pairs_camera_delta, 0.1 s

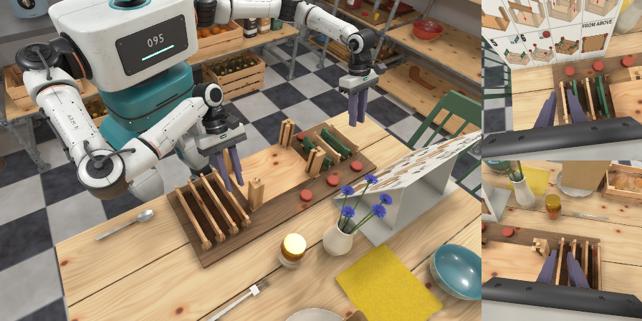R -18 67 799, 25 89 39, -86 39 -34, 27. L 400 -137 966, 17 83 54, -86 40 -33, 27. Base. Camera 801, 1 -64 -77

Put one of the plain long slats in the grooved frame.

R: position x=+0 y=+29 z=+32 rotation rx=+0.2 ry=+0.0 rz=-0.1 | L: position x=+0 y=+0 z=+0 rotation rx=+0.0 ry=+0.0 rz=-0.1 | base forward=+0 left=+0 turn_left=+0.0
